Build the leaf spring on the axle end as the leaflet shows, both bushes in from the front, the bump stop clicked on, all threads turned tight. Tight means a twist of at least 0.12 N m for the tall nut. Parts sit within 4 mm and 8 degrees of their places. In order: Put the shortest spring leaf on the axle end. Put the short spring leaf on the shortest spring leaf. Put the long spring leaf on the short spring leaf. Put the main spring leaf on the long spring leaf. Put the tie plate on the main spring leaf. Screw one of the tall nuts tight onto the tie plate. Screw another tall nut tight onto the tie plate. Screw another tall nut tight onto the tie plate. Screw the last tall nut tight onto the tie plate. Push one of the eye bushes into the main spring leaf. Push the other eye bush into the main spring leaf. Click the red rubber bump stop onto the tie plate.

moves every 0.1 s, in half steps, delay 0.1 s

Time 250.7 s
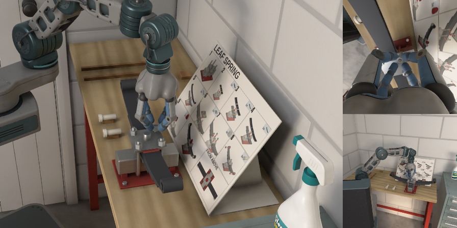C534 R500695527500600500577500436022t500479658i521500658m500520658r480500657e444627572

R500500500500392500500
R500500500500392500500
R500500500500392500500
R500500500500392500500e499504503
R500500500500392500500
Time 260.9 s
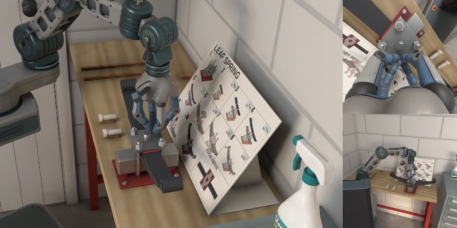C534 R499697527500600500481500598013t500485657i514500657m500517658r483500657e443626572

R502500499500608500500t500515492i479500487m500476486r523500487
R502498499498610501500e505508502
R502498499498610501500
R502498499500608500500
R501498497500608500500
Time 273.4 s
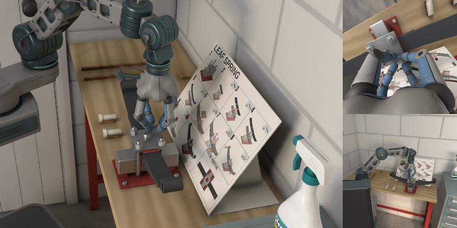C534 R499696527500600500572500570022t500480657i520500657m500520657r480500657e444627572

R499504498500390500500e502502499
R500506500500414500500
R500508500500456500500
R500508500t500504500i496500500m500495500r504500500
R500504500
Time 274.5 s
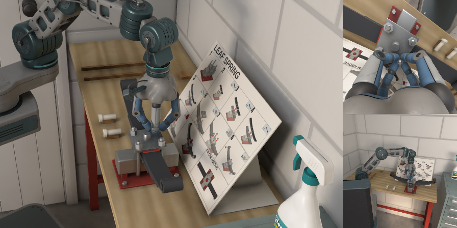C534 R499698527500600500500500600015t500484657i516500658m500518658r483500657e444627572

R500498500500524500500
R500498500500566500500
R500498500500598500500i483500490m500481489r518500490
R500498500500608500500t500511494i481500489m500478488r520500489e500506500
R499498498498608501500t500513493i478500487m500476486r522500487
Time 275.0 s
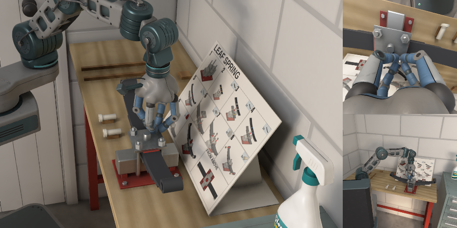C534 R499698527500600500540500592013t500485656i515500657m500517657r484500657e444627572

R499498498498610501500i477500485m500475485r523500486
R499498498500610500500t500513493
R499498498500610500500
R501498497500610500500
R501498497500610500500
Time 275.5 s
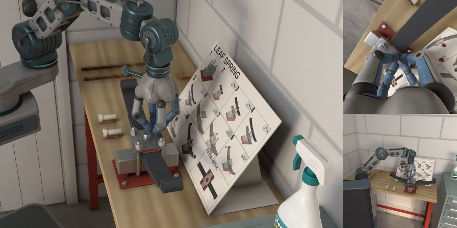C534 R499698527499600500599501517012t500485656i515500657m500516657r484500656e444628572

R501498497500608500500e501504497
R501498497500608500500
R499498498500610500500
R499498498500610500500e499504498
R499498498500610500500
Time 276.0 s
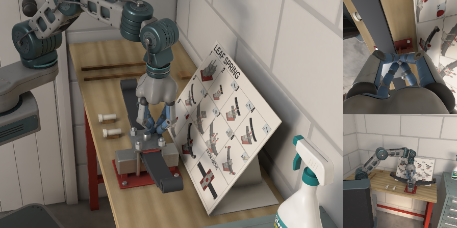C534 R499698527499600500567501426012t500485656i515500656m500516657r484500656e444628572

R499498498500610500500
R498498497500610500500
R498498497500608500500
R498498497500596500500e499502498
R498498497500576500500
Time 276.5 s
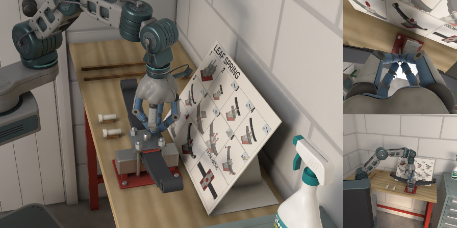C534 R500698527500600501475501403012t500485656i515500656m500516657r484500656e444628571

R499498498500562500500
R499498498500558500500
R499498498500556500500
R499498498500556500500m500477486
R499498498498556501500
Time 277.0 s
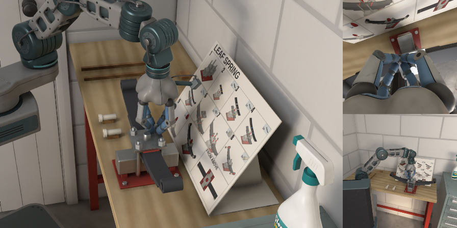C534 R500698527500600501425501434011t500485656i516500657m500515657r483500657e443628571

R500498500498554501500m500480488r524500485
R503498501499542498500
R500498500499522498500
R500498500500508500500t500515492i479500487
hold
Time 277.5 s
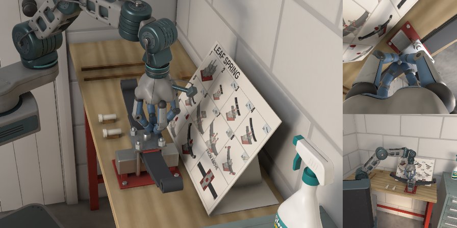C534 R499698526501600500405501467012t500483656i514500656m500515656r484500657e443627572

hold
hold
R500496500t500508496i489500494m500489494r513500493
R500494500t500499500i499500500m500499500r499500500
Rt500498500i502500500m500502500r498500500
hold
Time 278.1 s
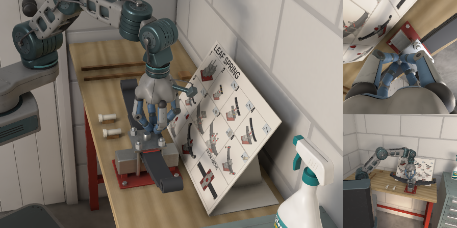C534 R499698526500600500405500468015t500482657i515500656m500516657r482500657e443627571

R499498503
hold
Rt500501500
R500500500
hold
R500502500
Rm500499499
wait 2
R500486500
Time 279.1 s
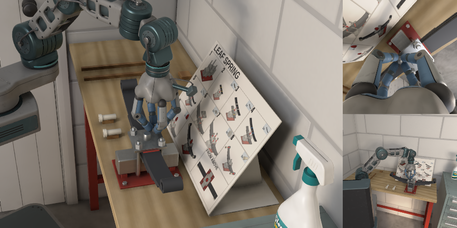C534 R499697527500600500405500469016t500482657i516500656m500517657r481500657e443627572

R498468501500498500500t500494500i507500500m500506500r494500500e498498501
R493456504499490498500t500484501i517500501m500517501r485500501e487496510
R482454508495480496500e475486521
R456460520487460489500i512500501r489500500
R429468533478440482500r495500500
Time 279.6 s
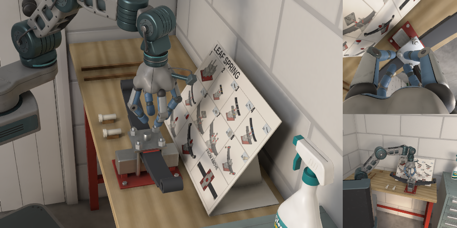C534 R498690527502600499408501462041t500469657i529500657m500529657r471500657e441625574

R410478544469422481500
R405492547461412483500m500501500
R407504543459408493500
R412506539463410503500e387468569
R426510533470420512500e427476553
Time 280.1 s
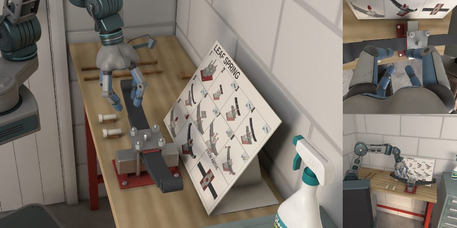C534 R479685537522596481447496415049t500466658i534500657m500534657r466500657e406613596

R442512531481430520500e458484540
R451514528493440525500e486492520
R458516526502444529500
R456526536509432532500
R452538550511420535500e511500496
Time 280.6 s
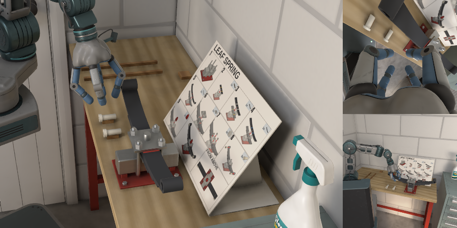C534 R461689546522596481518477404049t500466658i534500657m500534657r466500657e395609605

R460550559507416528500
R474558563504422519500
R484558553501438511500
R493552536498454505500
R500542521498470501500
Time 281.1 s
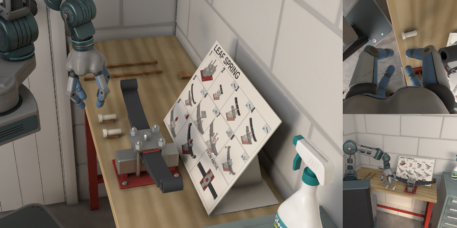C534 R452702560509600496578491438049t500466658i534500657m500534657r466500657e395609605

R500532509498482501500
R499518503500492500500
hold
R500500500500500500500
hold
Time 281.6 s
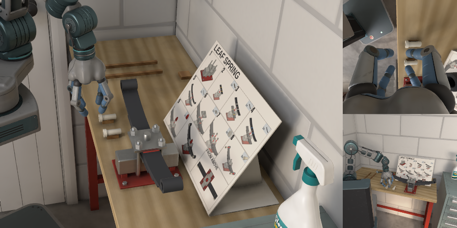C534 R452709563508600496587491452049t500466658i534500657m500534657r466500657e396610604

hold
R501506511501500502500
R501512522503500505500
R500522525503500510500
R499528523504500511500
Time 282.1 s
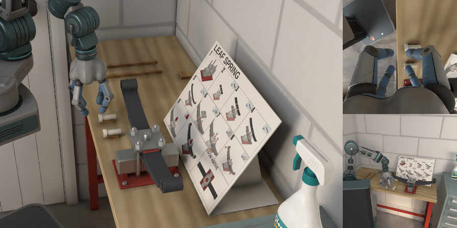C534 R452711566506600498588494452049t500466658i534500657m500534657r466500657e396610603

R501532518505500509500
R501530511503500505500
R500528504
R499526503
R498524501
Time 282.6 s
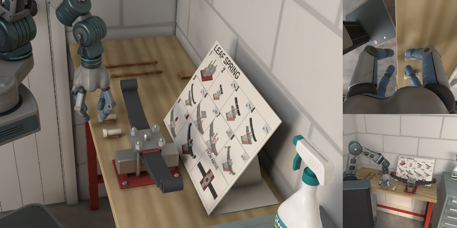C534 R452718569500600500588500452049t500466658i534500657m500534657r466500657e402611601

R500522500
R500520500
R500518500
R500510500
hold
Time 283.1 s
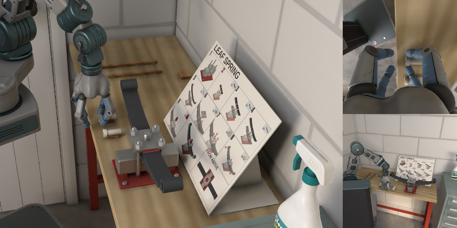C534 R452724570500600500588500452049t500466658i534500657m500534657r466500657e405613599

hold
Rt500505500i495500500m500495500r506500500
Ri490500500m500490500r510500500
Rt500505500r505500500
Rt500505500i495500500m500495500r505500500
Rt500505500i501500500m500501500r503500500
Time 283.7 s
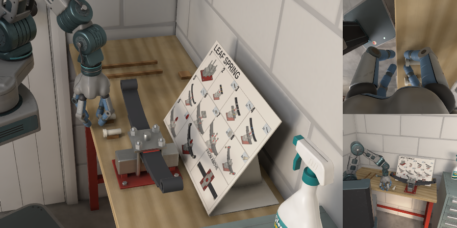C534 R452724570500600500588500452038t500471658i528500658m500528658r473500657e405613599

Rt500502499i495500498m500495498r505500499
Rt500504498i489500496m500489496r508500497
Rt500506496i484500493m500484493r512500494
Ri486500494
Rm500486494r506500497
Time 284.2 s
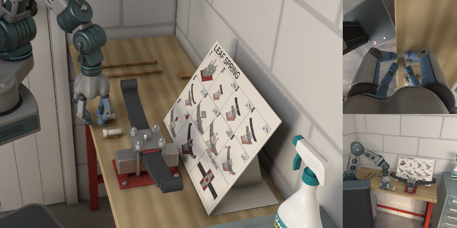C534 R452724570500600500588500452029t500479655i526500657m500526657r483500654e405613599

Rt500501500r502500499
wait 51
R500498500
R500488500
R500476500
R497462499
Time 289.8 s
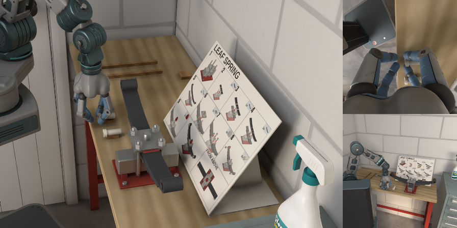C534 R452723570500600500588500452027t500480654i526500657m500526657r487500652e405612600

R493448495
R480436481
R470426471
R486424471
R510426478
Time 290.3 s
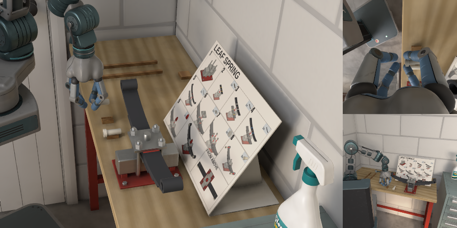C534 R447706566501600500588499452027t500480654i526500657m500526657r487500652e396609604

R527436487
R530450492
R530468497
R528482500
R517492502
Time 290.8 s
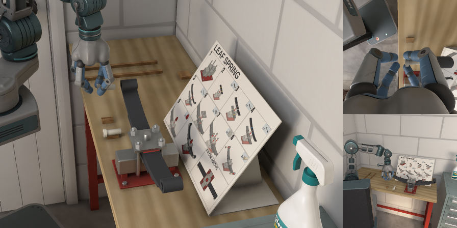C534 R454693563500600500588500452027t500480654i526500657m500526657r487500652e397609605

R505498502
hold
hold
hold
R500502500501502497500
R501504502503506494500
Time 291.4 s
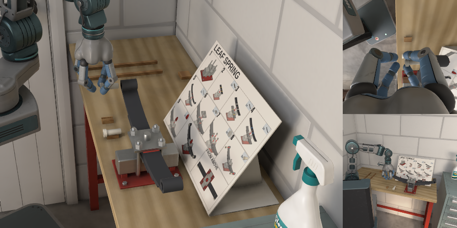C534 R455692563500600500588500452027t500480654i526500657m500526657r487500652e399609604

R505504504502506492500
R507502505
R509500504
R511500503
R511500503
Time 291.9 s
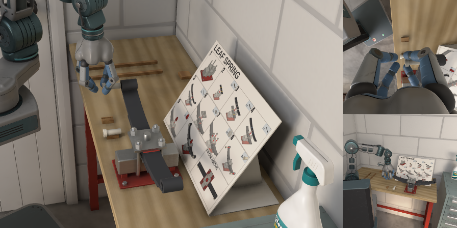C534 R457693564504600501586497449027t500480654i526500657m500526657r487500652e398609605

R512500505
R511500503
R511500503
R511500503
R511500503
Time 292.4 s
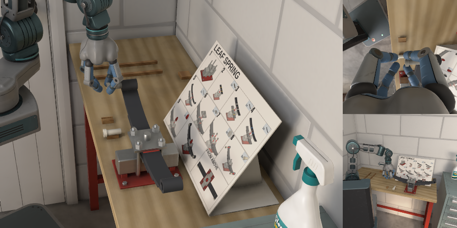C534 R459693565504600501586497449027t500480654i526500657m500526657r487500652e400609604

R511500503
R511500503
R511498503
R511498503
R511500503
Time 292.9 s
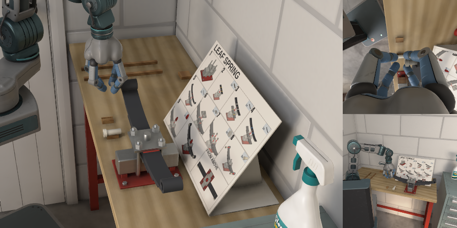C534 R463693566504600501586497449027t500480654i526500657m500526657r487500652e401610603

R511500503
R511500503
R511500503
R508500502
hold
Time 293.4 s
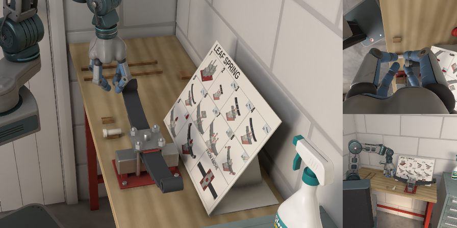C534 R466693567504600501586497449027t500480654i526500657m500526657r487500652e403610603

R501500502
hold
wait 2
Rt500496501i493500497m500492496r494500502
Rt500488502i504500499m500503499r484500504
Rt500483503i511500500m500510500r477500505
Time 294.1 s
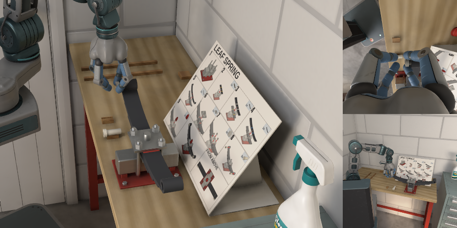C534 R466693567504600501586497449027t500480654i526500657m500526657r486500652e404610603

Ri512500500m500511500r481500504
Ri511500501m500509500
Ri506500501m500504501
Ri501500500m500501500
R499500498i499500500
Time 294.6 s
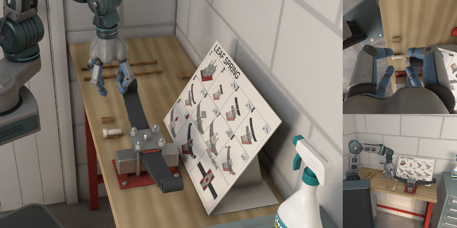C534 R466693567504600501586497449055t500463657i538500657m500537657r464500657e404610603

R494498497501498502500
R485498495500496504500
R483498494498496505500
R485498495498496505500
R491498496498496504500
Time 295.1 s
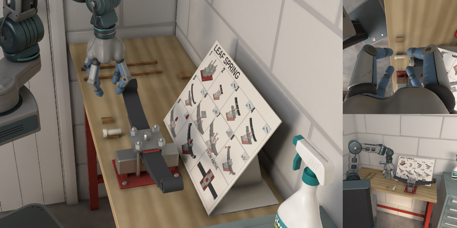C534 R463693566501600501587499451055t500463657i538500657m500537657r463500657e403610603

hold
hold
Rt500505500i495500500m500495500r506500500
Rt500511500i489500500m500489500r512500500
Rt500512500i489500500m500489500r512500500
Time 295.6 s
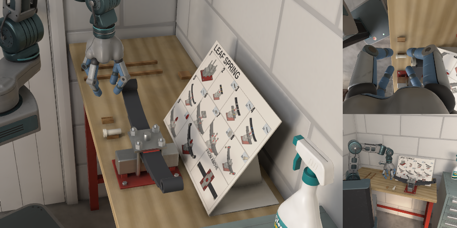C534 R462692566500600500588500453054t500464657i537500657m500537657r464500657e403610603

Rt500512500i488500500m500489500r512500500
Rt500505500i490500500m500490500r505500500
Rt500505500i495500500m500496500r505500500
Ri496500500m500496500r503500500
Rt500507497i492500496m500492496r510500496
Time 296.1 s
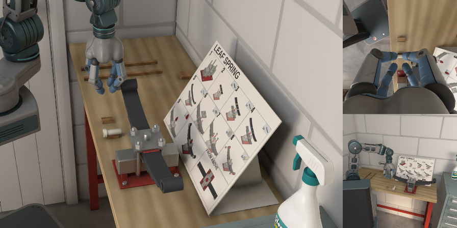C534 R462692566500600500588500453025t500478657i522500657m500522657r478500658e403610603

Rt500501500i498500500m500498500r502500500
Rt500506498i491500496m500491496r509500496
Rt500509495i485500492m500486492r515500492
R504500502t500498501i502500502m500502502r497500502
R508500502i507500504m500507504r492500504
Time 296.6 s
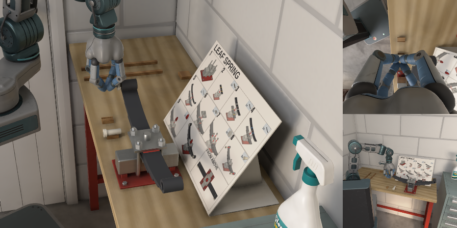C534 R462692566500600500588500453005t500487654i511500653m500512653r490500653e403610603

R511500503
R511500503
R511500503
R509500504
R505500502
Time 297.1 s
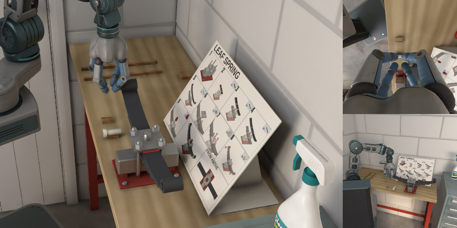C534 R465692567500600500588500453019t500481657i519500657m500519657r481500658e405610602

hold
hold
R486500496t500488500i512500500m500514500r488500500
R467500487499500498500t500485500i516500500m500520500r485500500
R448506465494502490500t500487500m500516500
R443514445490502483500m500507500e447496512
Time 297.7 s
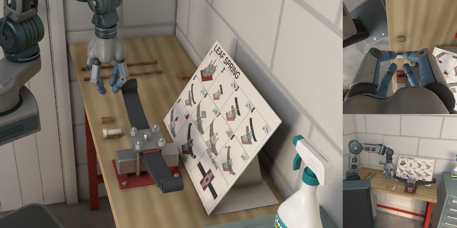C534 R462693565501600500588499453038t500472657i527500658m500529657r473500658e403610603

R459532429488500484500m500501500
R483546425486500487500i501500500m500499500
R502554439487502489500
R508552461490502490500m500499500e522502485
R506544478493500492500e524500489
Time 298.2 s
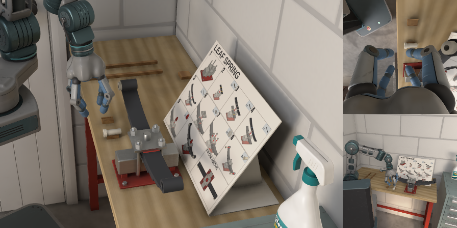C534 R455702549514598490586483453051t500466657i535500657m500535657r466500658e398610602

R507534489e522500490
R504518495e513500495
hold
hold
R500500500
